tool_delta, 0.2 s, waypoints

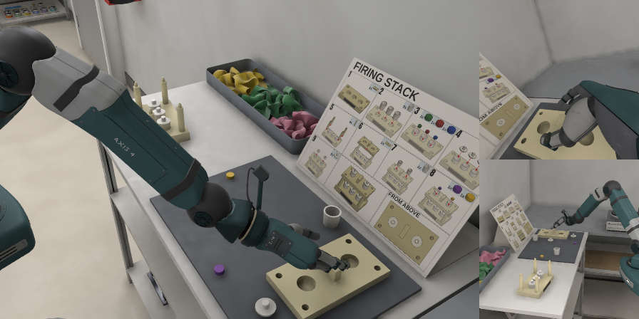R 159 606 558, 71 57 43, 52 0 -86, 44, tips 15 6 124, 16 88 126, 6 44 74. Base. Camera 688, 0 59 81, 100 0 0

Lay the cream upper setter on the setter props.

R491505505499501500499t500501500i500500500m500500500 B500500500
